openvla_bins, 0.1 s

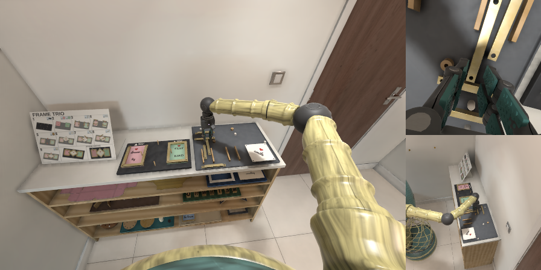R 29 11 1002, 0 77 64, -99 8 -9, 25. Base. Head -9 40. Camera 720, 0 -76 -65

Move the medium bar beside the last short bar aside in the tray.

128 128 128 128 128 128 58 128 128 128 128 128
